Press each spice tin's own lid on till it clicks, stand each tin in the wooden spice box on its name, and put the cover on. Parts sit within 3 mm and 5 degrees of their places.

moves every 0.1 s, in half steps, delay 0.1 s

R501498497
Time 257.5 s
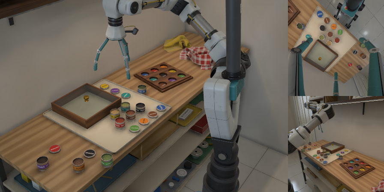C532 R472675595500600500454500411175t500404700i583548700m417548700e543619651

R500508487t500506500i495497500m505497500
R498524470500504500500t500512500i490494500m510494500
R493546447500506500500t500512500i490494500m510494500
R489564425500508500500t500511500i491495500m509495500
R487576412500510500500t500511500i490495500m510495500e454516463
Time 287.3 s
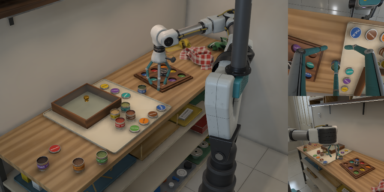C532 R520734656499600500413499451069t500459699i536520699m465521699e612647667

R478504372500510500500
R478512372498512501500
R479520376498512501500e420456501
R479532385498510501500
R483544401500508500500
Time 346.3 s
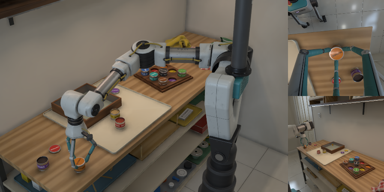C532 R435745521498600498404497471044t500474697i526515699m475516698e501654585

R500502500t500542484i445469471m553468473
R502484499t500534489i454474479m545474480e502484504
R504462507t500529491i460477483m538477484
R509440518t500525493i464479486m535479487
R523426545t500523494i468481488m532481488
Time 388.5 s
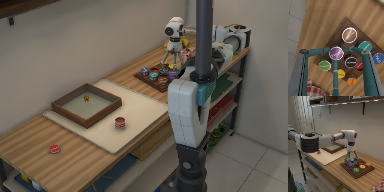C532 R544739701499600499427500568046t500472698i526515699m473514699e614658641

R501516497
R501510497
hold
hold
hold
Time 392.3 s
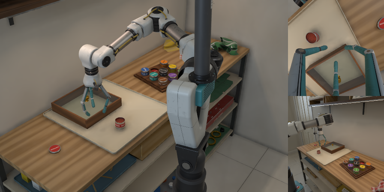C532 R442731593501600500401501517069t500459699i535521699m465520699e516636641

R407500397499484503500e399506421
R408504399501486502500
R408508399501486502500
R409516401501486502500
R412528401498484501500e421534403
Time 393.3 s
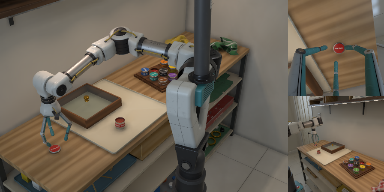C532 R403743552501600500400501495069t500459699i535521699m465520699e477647602

hold
hold
hold
hold
hold
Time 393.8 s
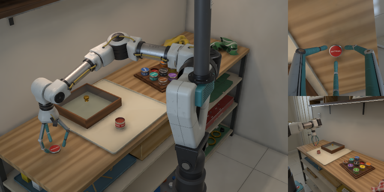C532 R402748551500600500400500495069t500459699i535521699m465520699e476651600

R502498499
R502500499
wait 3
R503512496t500503500i498498500m502499500
R504524498t500505500i496497500m504498500
R504526498m504498500
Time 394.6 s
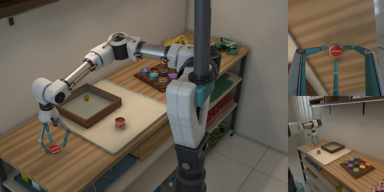C532 R402749551500600500400500495067t500460699i535520700m465520699e476652600

R503516496t500505500i496498500m504498500
R503506496t500505500i496498500m504498500
Rt500505500i496498500m504498500
Rt500505500i496497500m504498500
Rt500505500i496497500m504498500
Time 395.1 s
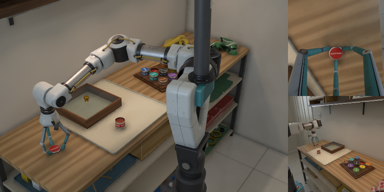C532 R402752551500600500400500495052t500468699i529517700m472516699e476653600

Rt500505500i496497500m504498500
R502496499t500503499i495497499m505497499
R505478502t500509497i486492496m513492496e503482505
R513454509t500515495i479488493m520487493
R537434524t500516495i478488493m521487493
R561430541497500499500t500515496
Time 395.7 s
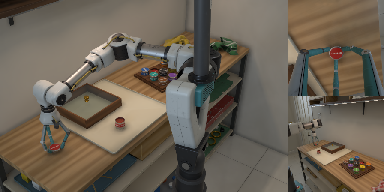C532 R404748552500600500400500495047t500472698i527515699m474515699e478649603

R583440557m521488494
R595454568495500498500e573462600
R602470572495500496500e578472595
R603478573495500496500e586480593
R604488573495500496500e589486587
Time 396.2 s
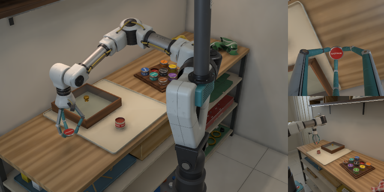C532 R422737566500600497400500495046t500472698i526516699m474515699e494640625

R605492574
R607494573495500496500m522489494
R607496573
R605498574495500496500
R604500573e617500562
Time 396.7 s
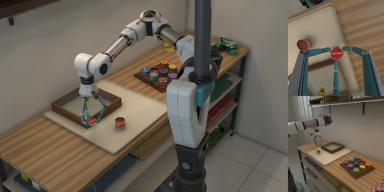C532 R443736581502600494400502495046t500472698i527516699m474516699e512639640

R602498569496500497500e619502554
R595500564496500497500e615506545
R578506552e592512531
R556512539498500496500e564512519
R531510520
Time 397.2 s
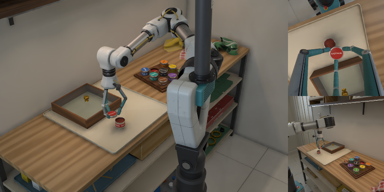C532 R466737597503600491400503495046t500472698i527516699m474516699e540641652

hold
hold
hold
R511506481
R519512468
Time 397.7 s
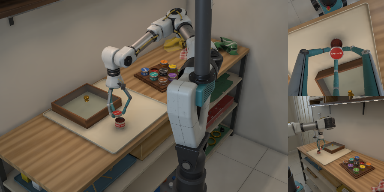C532 R469738599504599490400504495046t500472698i527516699m474516699e541641652

R522516464
R519512470
R511508481
R508504485
R505504488504500503500
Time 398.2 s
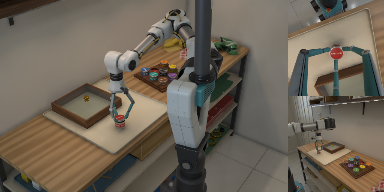C532 R473741593504599491400504495046t500472698i527516699m474516699e540643652

R506504490510500506500
R506506490513498509500
R504508491516498510500
R504506494
Rt500513497i478489493m522488493
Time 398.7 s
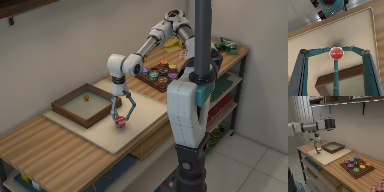C532 R473743592499600499400499494046t500472698i527516699m474516699e539644652

hold
R501498497
hold
Rt500519495i471485490m529485490
R501500497t500535488i453474478m548474477
R501502497t500548479i439465463m562466462
R501508497t500548479i438465463m562465462
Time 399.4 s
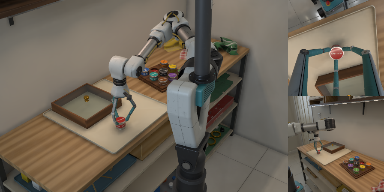C532 R474743592499600500400499494045t500473698i526516699m474515699e539644652

R501512497i437465462m562465462
R501518497t500546480
R501522497
R501522497
Rt500547479i439464464m561464464
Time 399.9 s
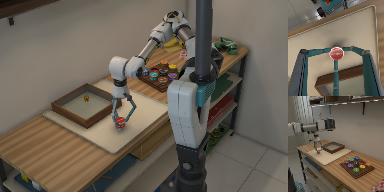C532 R474744592498600500400498494044t500474697i526516698m474515698e538645652

hold
hold
R502502499t500545482i442467468m558467468
R502482499t500538487i450472476m550472476e510486502
R503462505t500531490i458476482m542477482e520476503
R506442512t500527492i463478485m537479485e529468503
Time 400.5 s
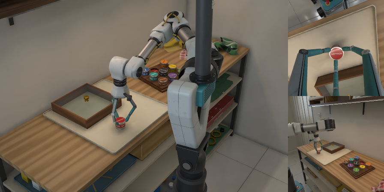C532 R473744592498600500400498494044t500474696i526515698m474515698e539645652

R514428536t500524494i467480487m534481487e559466510
R521424563t500522495i469482489m531482489
R530432590t500521495i471483490m529483490
R537448604t500521495i472485491m528485491
R542462613t500520495i473485491m527485491
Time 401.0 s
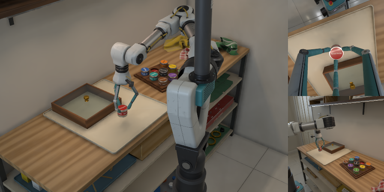C532 R477729605498600500400498494046t500472698i526515699m474514699e557639654

R542474618t500519495i474485491m526486491
R541482620e601518496
R540488619i475485492m525486492e587518494
R540492619t500518496e579518491
R540494619i475486492
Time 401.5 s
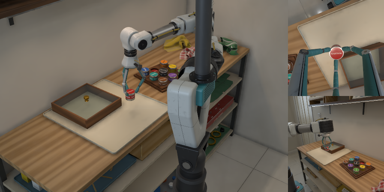C532 R486724632498600499400498494046t500473698i527515699m474515699e578643654

R541496620m524486492
R541498620
R541498620
R541498620
R541496620
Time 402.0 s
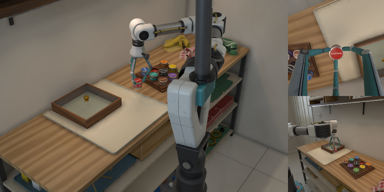C532 R495724659498600499400498494046t500472698i526515699m473514699e589647652

R541496620
R541496620
R541496620
R541498620i476485492e495496503
R541498620e485492505
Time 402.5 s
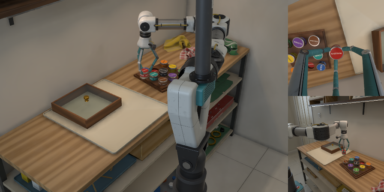C532 R504724687498600499400498494046t500472698i526515699m473514699e591648652

R540498619e475490508
R540502619e464488509
R540508619503502501500
R539516617
R539532608
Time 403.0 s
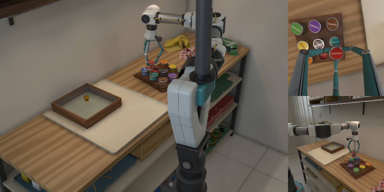C532 R513726714498600499400498495046t500472698i527515699m474514699e583646653

R532546594
R524552564
R514548536
R507530514
R504512503
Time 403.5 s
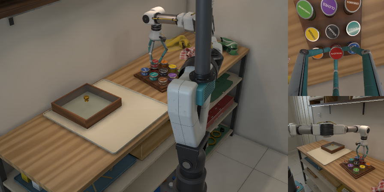C532 R518735731498600499400498495046t500472698i527515699m474514699e573648655

hold
hold
Rt500519495i476486493m523486493
hold
hold
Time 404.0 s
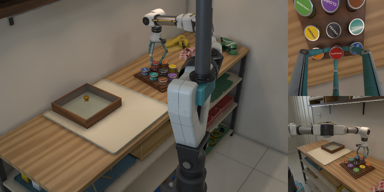C532 R519738732498600500400498495046t500472698i527515699m474514699e572648655

R501494493
hold
R501494493
hold
hold
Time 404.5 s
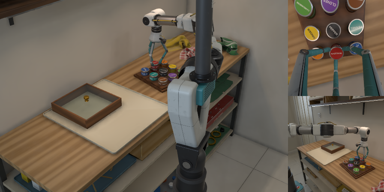C532 R518737731498600500400498495046t500473698i527515699m473515699e573648655

R502500495498500501500
R504506494496498502500
R502512495
R502516495e475504504
R502518495
R503516496
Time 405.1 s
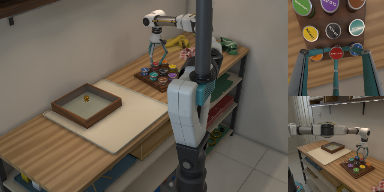C532 R519740731497600498400497494046t500472698i526515699m473514699e571649655

R503512496
hold
hold
hold
R502496495t500514496i483488495m518489495
R502494495t500505499i494496499m506496499
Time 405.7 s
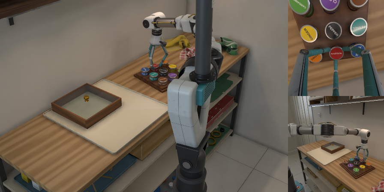C532 R519742731497600498400497494046t500473698i526515699m473514699e570649655

R502492495t500499500i500501500m499500500
R499488494t500499500i501501500m499501500
R495470489t500498500i501501500m499501500
R486452478t500498500i502501500m499501500
R466440455500498500500t500497500m498501500
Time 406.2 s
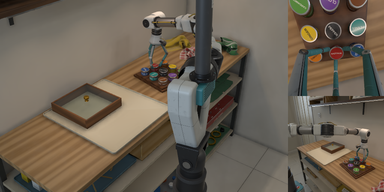C532 R518741731497600498400497494051t500470698i528517700m471516700e571649655

R442442431500494500500t500497501i502501500
R424454413500492500500t500497501m499501500
R415468404501492497500i501500500e496484500
R413482400501492497500t500498500m500501500
R410488398500492500500
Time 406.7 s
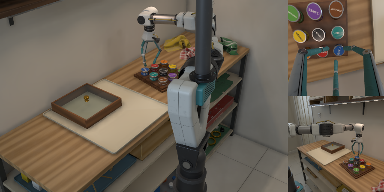C532 R506731717498600499401498490056t500466699i530518700m470517700e575646655

R410494398500492500500
R411496400500490500500
R411498400500490500500e450488503
R411498400498490501500e449486501
R412496397498492501500e442488500
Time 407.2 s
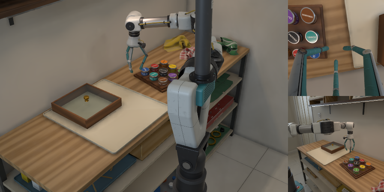C532 R483730693499600500402499483057t500465699i530518700m470517700e567642655

R412496399500492500500e436488499
R411496400500492500500e431490497
R411496400500492500500e429486493
R412498399500492500500
R411496400500492500500
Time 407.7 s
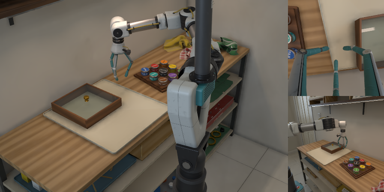C532 R466730673499600500403499477057t500465699i530518700m470518700e555640654

R411498400500490500500
R411498400500490500500e413490479
R411498400500492500500
R411496400500492500500
R414496402500492500500
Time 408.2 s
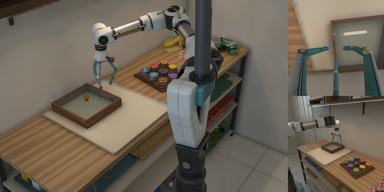C532 R446730651500600500404500471057t500465699i530518700m470518700e536637650

R419498407500492500500e414498463
R434504424501494502500
R451506444
R475506468501498502500
hold
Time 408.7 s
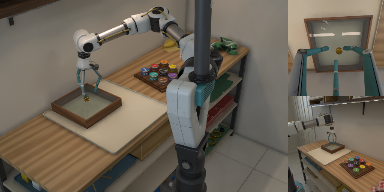C532 R429730633500600500406500466057t500465699i530518700m470518700e518637643

hold
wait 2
R501498497
hold
R502500499
hold
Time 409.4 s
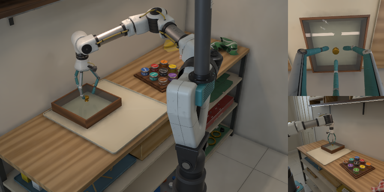C532 R427731632500600500406500465057t500465699i530518700m470518700e517637642

hold
hold
hold
R499514498t500504501i496497500m504497500
R499530498
R499538498t500505500i495497500m504497500
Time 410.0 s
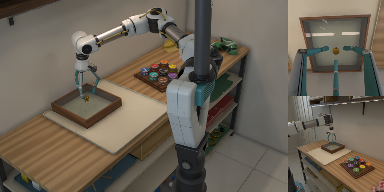C532 R427733632499600500406500465053t500467700i529516700m471516700e517639642

R500530500t500506500i495498500m505498500
R502516499500500500500t500506500i495498500m505498500
Rt500505500i495498500m505498500
Rt500506500i496497500m504497500
Rt500506500i496497500m504497500
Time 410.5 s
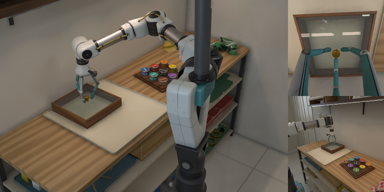C532 R427738632500600500406500465037t500475700i521513700m479513700e516641642

Rt500505500i496497500m504497500
Rt500506500i496497500m504498500
Rt500506500i496498500m504498500
Rt500501500i495497500m505498500
Rt500505498i494497498m505497498
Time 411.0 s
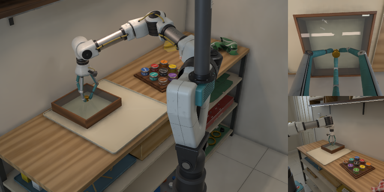C532 R427738632500600500406500465024t500483700i516509700m484509700e516641642

Rt500514495i483490493m517490493
Rt500523491i473484487m527485487
R501490497t500525490i470482485m530483485
R505468502t500520492m526485488
R515446508i474484487m525486488
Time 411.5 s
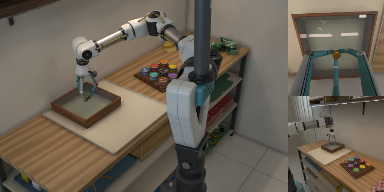C532 R428738632500600500406500465012t500489697i512507698m489506697e517641643

R538430526500502500500e542466517
R560424543
R581432562500504500500
R592448570500506500500
R597466576500506500500e596500534
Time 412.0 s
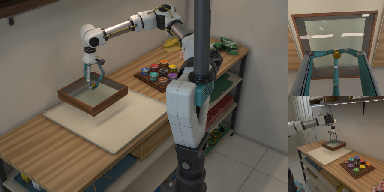C532 R438725641500600500406500467012t500489697i512507698m489506697e527635647

R599476575500506500500e597500527
R599482575502506499500
R601488574502506499500
R600490577501506497500
R600492577499506498500
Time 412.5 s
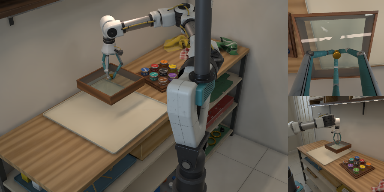C532 R462721661500600500404500472012t500489697i512507698m489506697e554637654

R599494575500506500500e586518506
R601494574e587520503
R600494577500504500500e582520498
R600494577500506500500e572520497
R600494577502506499500
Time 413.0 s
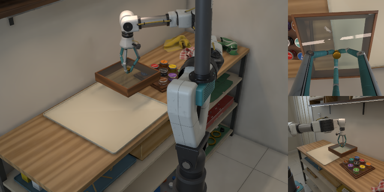C532 R482721677499600500403499475012t500489697i512507698m489506697e570640655

R600494577502506499500
R602494576502506499500
R600494577502506499500
R599494575500506500500
R599494575499506498500i474483487m526487488
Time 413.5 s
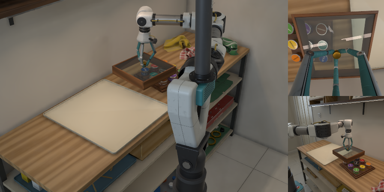C532 R504722695499600500402499480012t500489697i511507698m489506697e586645653

R600496577500506500500
R599502575502506499500
R594518571502506499500
R583534561
R557546541
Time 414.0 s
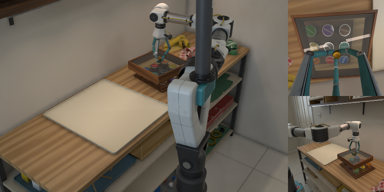C532 R526724712499600500401499484012t500489697i512507698m490506697e595649650

R528546519502502499500
R508532503
R501512497
hold
hold
